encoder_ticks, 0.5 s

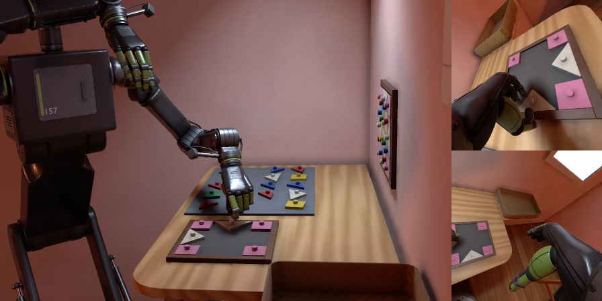R joints 118 6 -81 97 -99 99 -91, 420 75 1197, 0 0 -100, 100 0 0, 96, tips 15 -12 123, 21 106 124, 4 106 125, -13 107 122, -28 104 102. L joints 1 38 -2 109 45 -68 -8, 440 308 811, 0 0 -100, -93 36 0, 14, tips 17 -26 106, 17 -68 107, 7 -43 74, -10 -40 66, -21 -39 59. Torso joints 440. Base. Camera 1556 -438 1311, -81 54 -23, 56 83 -6
3385,2113,1121,3147,927,3169,1018,96,15,-12,123,21,106,124,4,106,125,-13,107,122,-28,104,102,2058,2483,2023,3290,2555,1277,1958,14,17,-26,106,17,-68,107,7,-43,74,-10,-40,66,-21,-39,59,440,0,0,2048

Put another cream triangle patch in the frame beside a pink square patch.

3385,2114,1121,3148,926,3169,1018,96,15,-12,123,21,106,124,4,106,125,-13,107,122,-28,104,102,1857,2589,2240,3302,2783,1309,1775,14,17,-26,106,17,-68,107,7,-43,73,-10,-41,66,-21,-39,60,440,0,0,2048
